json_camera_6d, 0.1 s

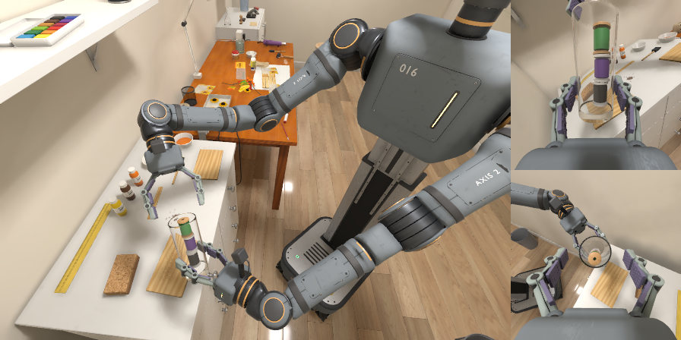R -176 90 525, 29 95 -11, -93 26 -25, 94. L -152 209 558, -85 -33 40, 51 -35 79, 60. Camera 743, 2 -67 -74
{"right": {"position": [-0.176, 0.090, 0.525], "rotation": [0.209, -0.179, -0.961, -0.933, 0.258, -0.251], "gripper": 0.094}, "left": {"position": [-0.152, 0.209, 0.558], "rotation": [0.124, -0.877, -0.465, 0.508, -0.346, 0.789], "gripper": 0.060}}

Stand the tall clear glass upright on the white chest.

{"right": {"position": [-0.179, 0.082, 0.528], "rotation": [0.215, -0.161, -0.963, -0.933, 0.258, -0.252], "gripper": 0.094}, "left": {"position": [-0.152, 0.208, 0.558], "rotation": [0.126, -0.876, -0.465, 0.507, -0.346, 0.789], "gripper": 0.050}}
